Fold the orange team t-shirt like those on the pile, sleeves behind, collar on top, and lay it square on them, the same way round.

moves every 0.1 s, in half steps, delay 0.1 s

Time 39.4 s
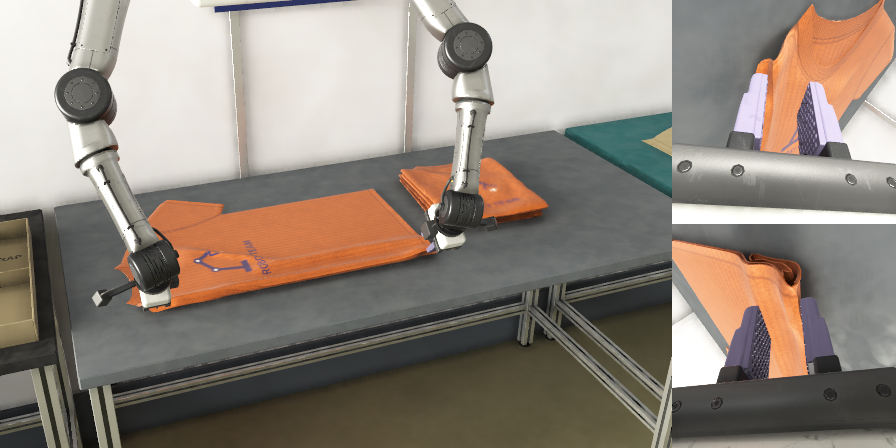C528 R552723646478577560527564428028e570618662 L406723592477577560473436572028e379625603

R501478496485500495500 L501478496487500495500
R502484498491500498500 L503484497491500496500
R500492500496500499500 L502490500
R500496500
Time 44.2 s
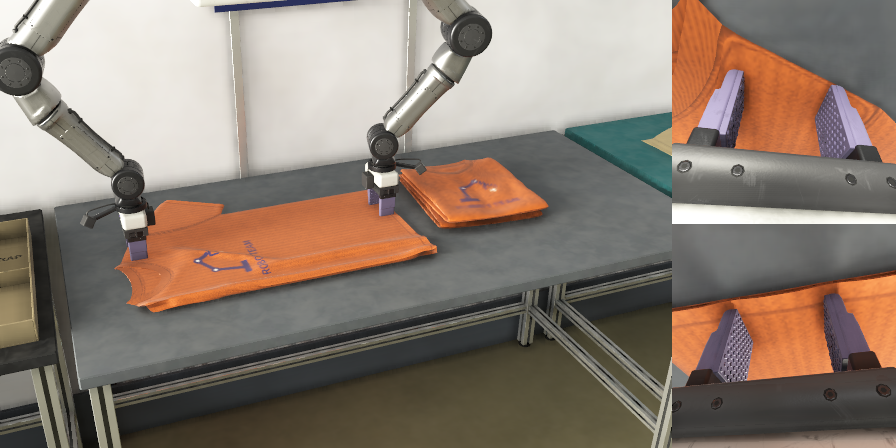C528 R527736710500600500535500406060e574623713 L383736657500600500466500594060e339622645

R500506500
hold
L500502500
hold
hold
R500504500500500500495 L500504500500500500495
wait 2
L500502500
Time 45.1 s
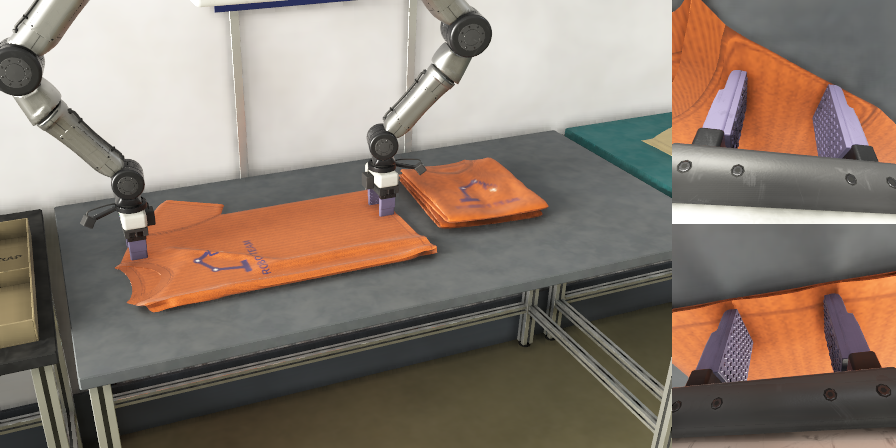C528 R527736710500600500535500406060e574623713 L383736657500600500466500594055e339622645

hold
hold
R502506500500500500496 L500504498500500500496
R502504498 L499504496
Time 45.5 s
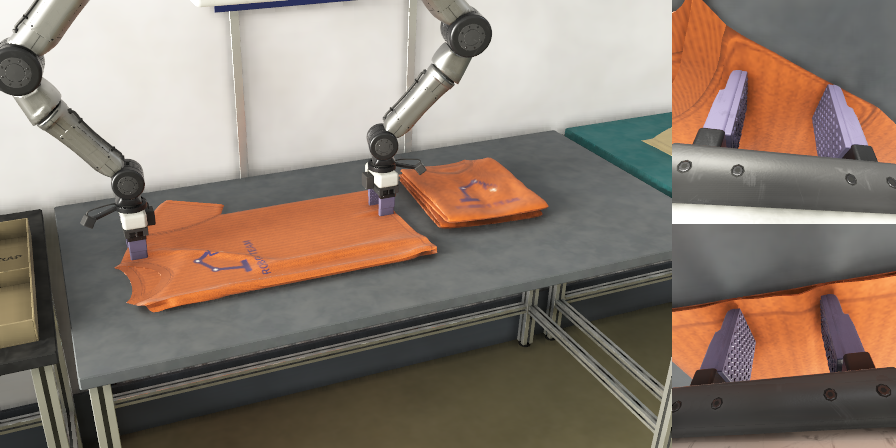C528 R527736710500600500535500406051e574623713 L383736657500600500466500594051e339622645

R503504495500500500495 L501504496500500500496
L501504494
R503504495500500500496 L501504494498500500495
R505504493 L502504491
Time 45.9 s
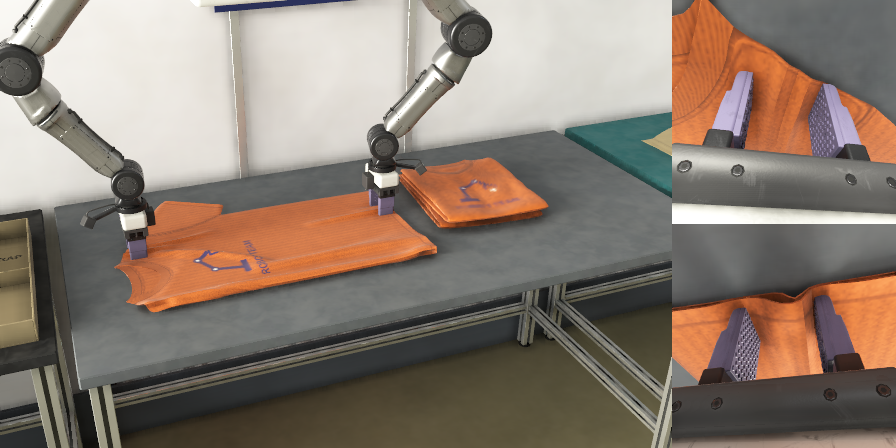C528 R527736710500600500535500406043e574623712 L383736656500600500466500594042e339622645

R503504493500500500496 L503504493500500500497
R504504491 L502504491
R505504493500500500496 L502504491500500500495
R504504491 L502504491
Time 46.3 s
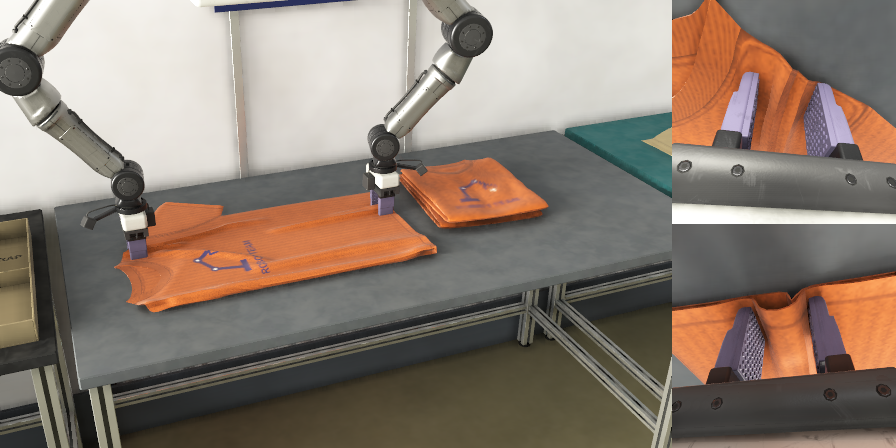C528 R527736709500600501535501406035e574623712 L383736655500600500466500594035e339622644

R503504493498500500496 L502504491498500500496
R504504491
R503504493500500500496 L501504494500500500496
R504506491 L502506491
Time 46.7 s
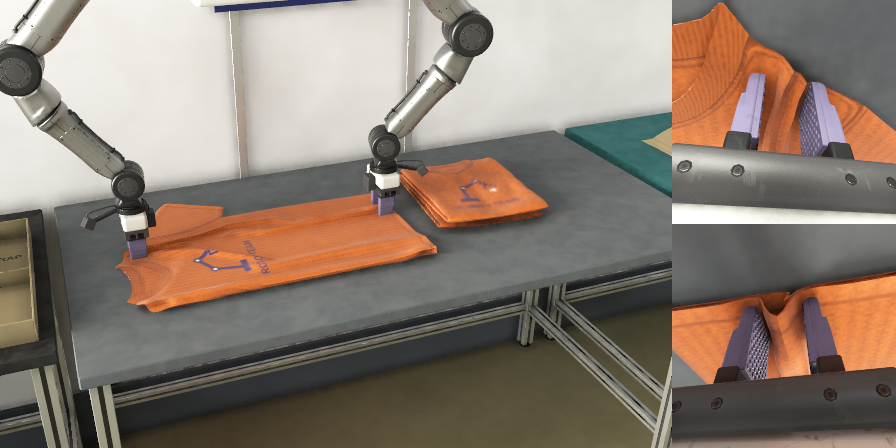C528 R528736708500600500535500406027e574622711 L384736655500600500466500594027e339622644

R503506493500500500496 L502504491498500502496
R504504491 L502504491
R505504493500500500496 L503506493500500500496
R504504491 L502506491
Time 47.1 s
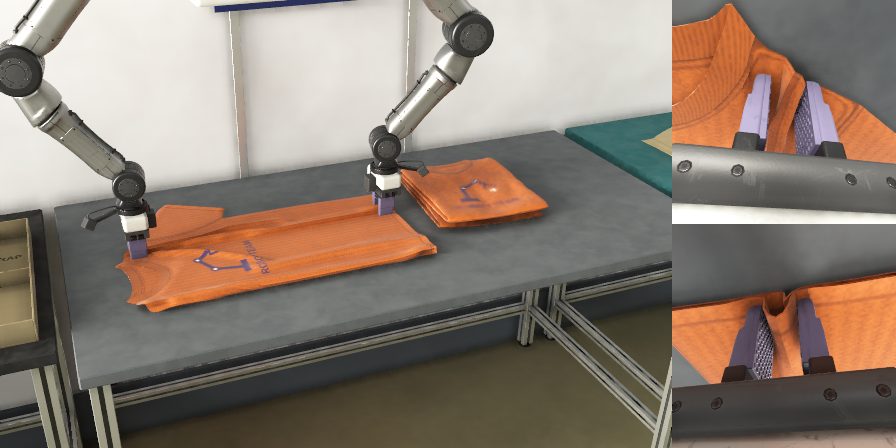C528 R528736707500600501535501406019e575622710 L384736654500600500465500594019e340622643

R503504493498500498495 L502504491500500500496
R503504493 L502504489
R503504495500500500496 L502506491498500500495
R505506493 L502504491
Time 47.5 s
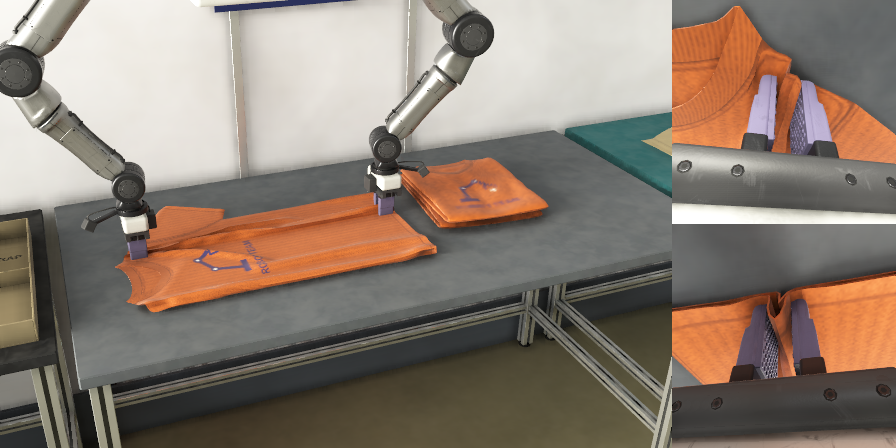C528 R528736706500600500535500406012e575622710 L384736653500600500465500594011e340622642

R505504493500502500494 L503504493500500500494
R504504491500500500494 L502504491500500500494
R503506493500500500500 L502504491
hold
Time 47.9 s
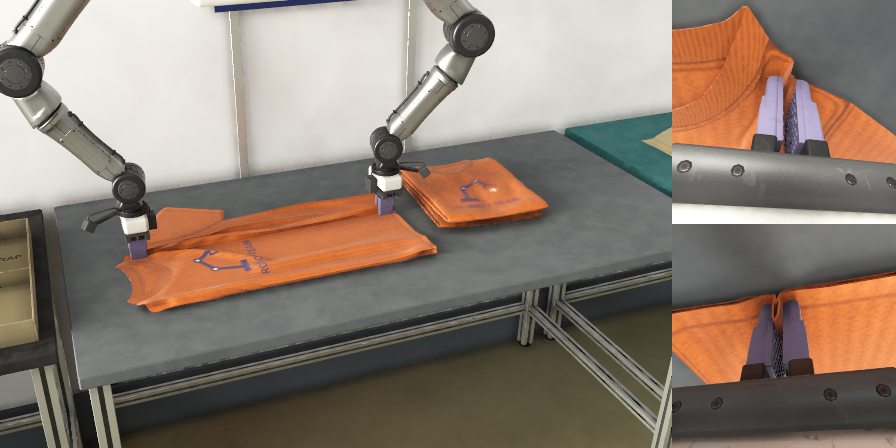C528 R529736705500600501535501406004e575622709 L385736652500600500465500594007e340622642

R503504493 L501504494
hold
hold
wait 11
R503498495 L499500496
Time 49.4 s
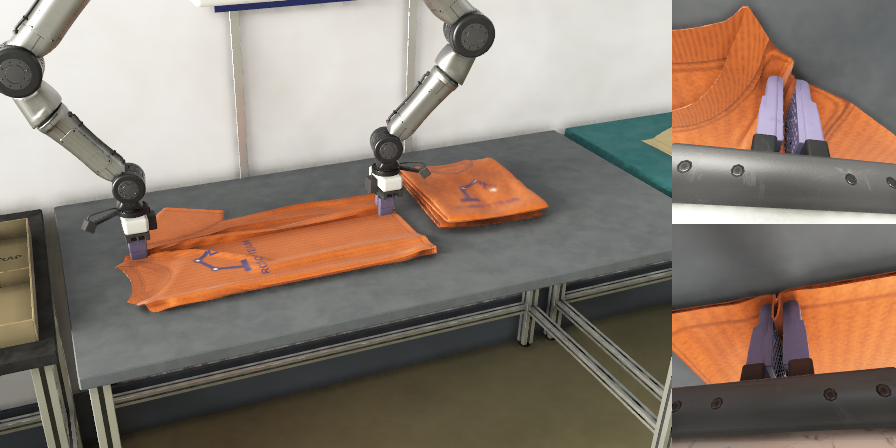C528 R529736705500600500535500406004e575622709 L385736651500600500465500594007e340622642

R503492495498500500500 L499494494498500500500
R503486497498500498500 L499486494
R504480499498500498500 L497480497498500498500
R505476497498500498500 L499476496
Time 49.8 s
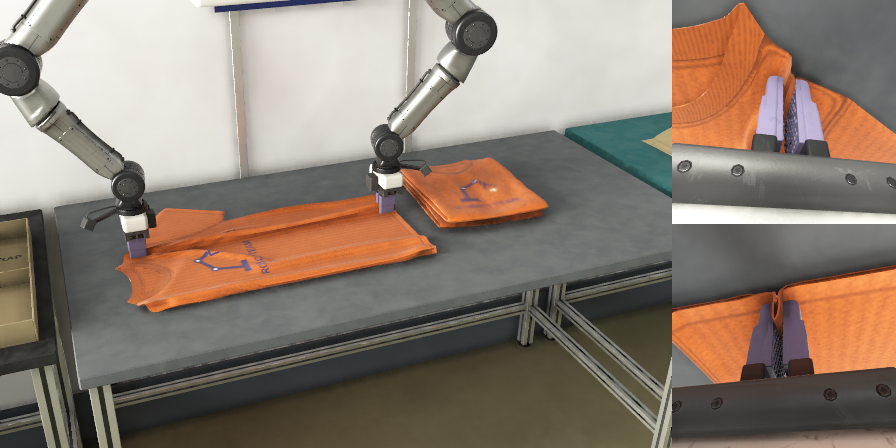C528 R529733704501600499535499406004e577620710 L384733650500600499465501594007e338620641

R507472494496500499500 L501472494496500499500
R507468492496500499500 L502468489
R504466491496500499500 L502464489496502499500
R507462484496500499500 L504462483496500499500
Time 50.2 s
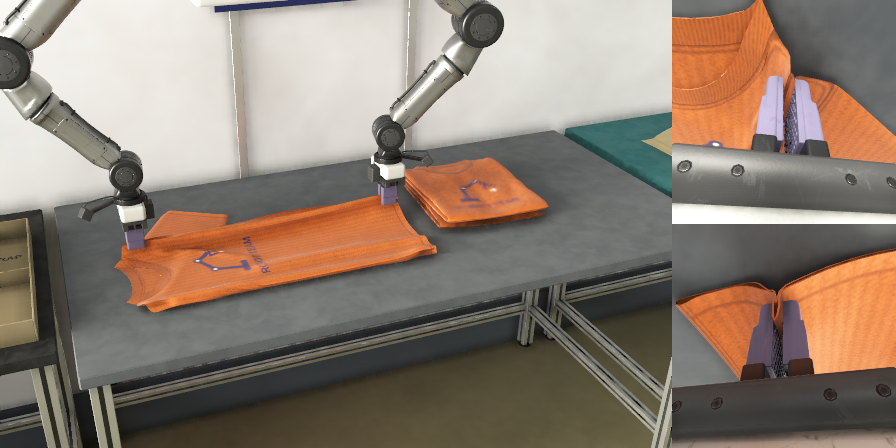C528 R531726702501600496535496406004e581616711 L385726649501600496466504594007e334616640

R508460480496500499500 L506460480496500499500
R511460475495500497500 L509460476495500497500
R511462473495500497500 L511462473495500497500
R511462473496500499500 L511462473496500499500
